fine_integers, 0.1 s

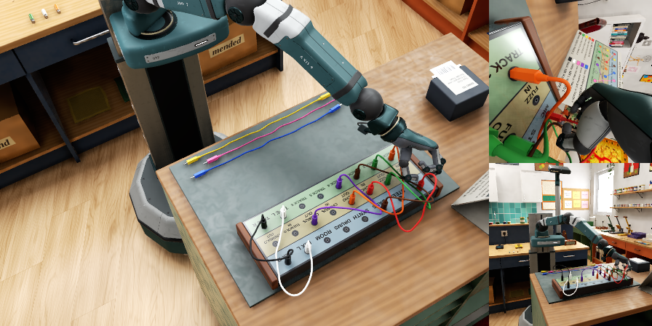R 759 447 101, 73 -14 -67, 19 98 0, 13, tips 17 27 106, 17 67 108, 6 43 75. Base. Camera 1245 -135 1147, -56 16 -81, 38 92 -7
75909,44723,10126,2234,22921,-1006,1322,1748,2681,10626,1733,6689,10777,571,4317,7472,0,0,0

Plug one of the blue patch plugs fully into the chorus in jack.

74417,45022,12705,2133,22929,-963,1394,1750,2660,10697,1683,6725,10751,560,4328,7496,1,1,3
